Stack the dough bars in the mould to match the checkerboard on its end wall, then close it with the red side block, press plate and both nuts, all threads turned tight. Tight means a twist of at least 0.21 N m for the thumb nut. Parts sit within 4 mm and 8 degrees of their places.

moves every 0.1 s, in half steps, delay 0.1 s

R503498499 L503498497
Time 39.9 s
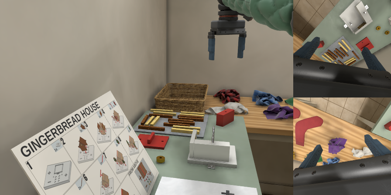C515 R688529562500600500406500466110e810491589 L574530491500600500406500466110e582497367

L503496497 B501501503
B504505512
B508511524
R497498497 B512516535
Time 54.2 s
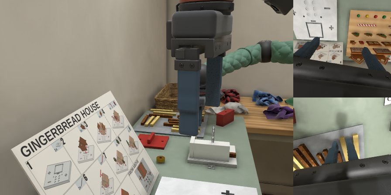C515 R559604526499600500471500404022e659534603 L520529334500600500456500410110e612497250

hold
hold
R501496498
hold
R502498501
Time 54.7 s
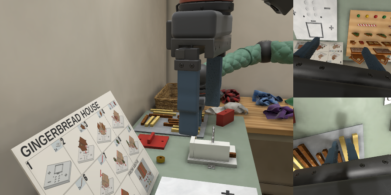C515 R558604526499600500471500404022e659534602 L520529334500600500456500410110e612497250

hold
hold
R504510501
R504524501501500498500
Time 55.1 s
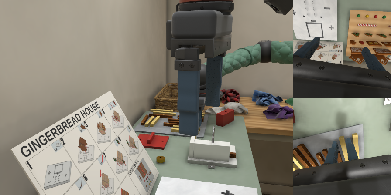C515 R558605526499600500471500404022e659534603 L520529334500600500456500410110e612497250

R504530501e487510494
R504524501
R504512501
R502506501
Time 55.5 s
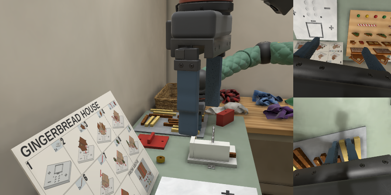C515 R559611526501600500471500404022e658535602 L519530334500600500456500410110e612497250

hold
R502498501
R504498501500500500489
hold
R502496501
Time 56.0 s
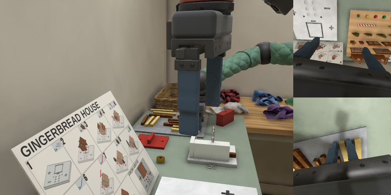C515 R559611526501600500471500404014e658536602 L520529334500600500456500410110e612497250

hold
hold
hold
R504478501
R505456497
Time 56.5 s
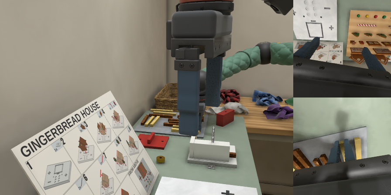C515 R559610526501600500471500404012e658535602 L520529334500600500456500410110e612497250

R510430482499498502500
R519422460
R530430434
R538450416
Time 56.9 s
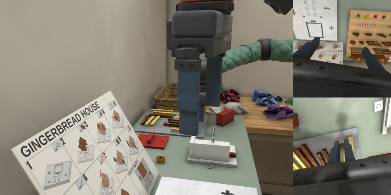C515 R562596519500600500472500404012e657529602 L520529334500600500456500410110e612497250

R542466402e457482478
R544472398
R544476398500498500500
R545476399
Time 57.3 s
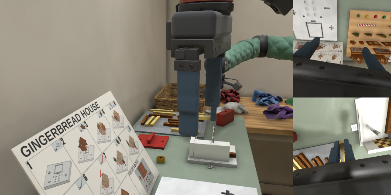C515 R570590498500600500472500404012e649526597 L519530334500600500456500410110e612497250

R545476399
R546476397
R546482397e432490451
R542494402500498500500e434494451
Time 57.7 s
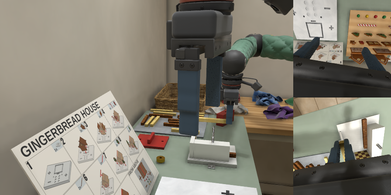C515 R579586477500600500472500404012e636524589 L520529334500600500456500410110e612497250

R534528421e441518456
R526562445e457542465 Le484512503
R516576471e473550481
R509580492e489554490 Le484524503
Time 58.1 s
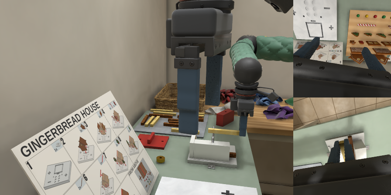C515 R584596464500600501473501404012e628529582 L520530334500600500456500410110e612498250

R502558501
R502542501
R502524501
R502508501
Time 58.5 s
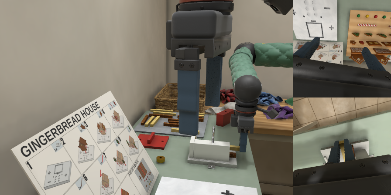C515 R584606464500600500473500404012e627535581 L520529334500600500456500410110e612497250

hold
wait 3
R504496501
R503496503
hold
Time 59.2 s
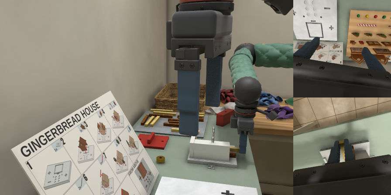C515 R584606464500600500473500404012e627535582 L520529334500600500456500410110e612498250

hold
hold
R500504494
R497512489498498499500
R497512491
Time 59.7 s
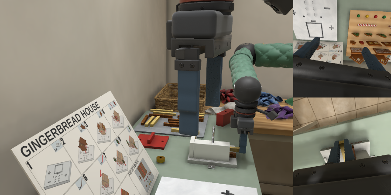C515 R584607463500600500473500404012e626536581 L520529334500600500456500410110e612498250

R495506496499500502500
R487502502
R481500506
R479498506
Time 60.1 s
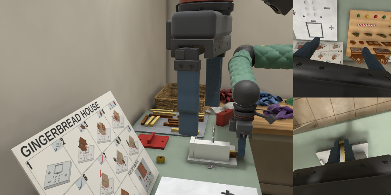C515 R581609463500600500474500404012e626537580 L520529334500600500456500410110e612498250

R482496505
R488496505
R491496503
R495498503
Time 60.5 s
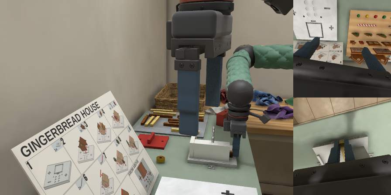C515 R578609464500600500474500404012e626537580 L520530334500600500456500410110e612498250

R497498501500500500510
hold
hold
hold
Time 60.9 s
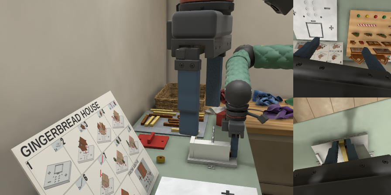C515 R577609464500600500474500404022e625537580 L520529334500600500456500410110e612498250

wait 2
R504476501
R504452501
R502420501
R501404504e500446500
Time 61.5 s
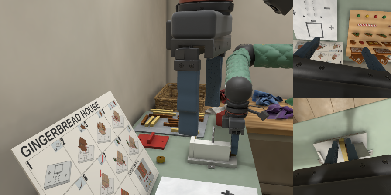C515 R577603464500600500474500404022e626533580 L520529334500600500456500410110e612498250

R493396521e510440508 Le486508504
R486410542500502500500
R475448572
R467490594500502500500
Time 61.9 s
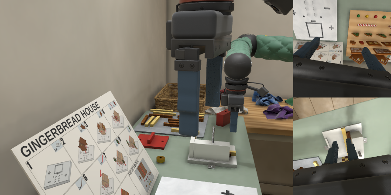C515 R574584470499600500473500404022e631522585 L520529334500600500456500410110e612497250

R461518607500504500500
R462526605
R461530607e544518531
R462528603500502500500e540514526
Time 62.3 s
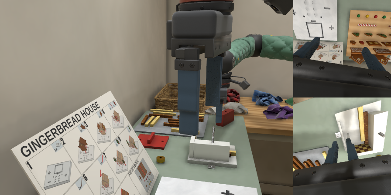C515 R566588491500600499471499404022e643526594 L520529334500600500456500410110e612497250

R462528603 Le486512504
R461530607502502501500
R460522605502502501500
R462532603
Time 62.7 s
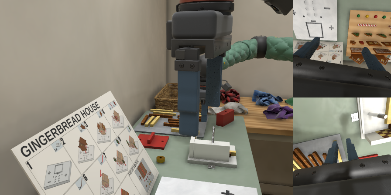C515 R558594513500600500470500405022e652528599 L520529334500600500456500410110e612497250

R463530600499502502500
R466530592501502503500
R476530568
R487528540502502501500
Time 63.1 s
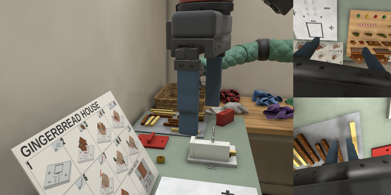C515 R550601533500600500469500405022e656532601 L520529334500600500456500410110e612497250

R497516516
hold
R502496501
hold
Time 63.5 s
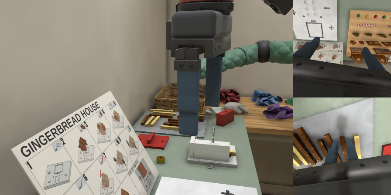C515 R549604536500600500468500405022e657533601 L520529334500600500456500410110e612497250

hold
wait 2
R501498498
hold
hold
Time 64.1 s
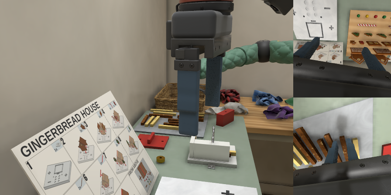C515 R548604536500600500468500405022e656533601 L520529334500600500456500410110e612497250

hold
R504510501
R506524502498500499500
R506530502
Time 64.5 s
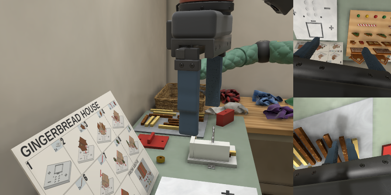C515 R549606536500600500468500405022e656534601 L520529334500600500456500410110e612497250

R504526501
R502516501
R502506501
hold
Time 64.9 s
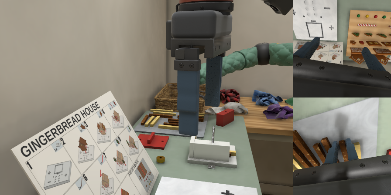C515 R549611536500600500468500405022e656536601 L520529334500600500456500410110e612497250

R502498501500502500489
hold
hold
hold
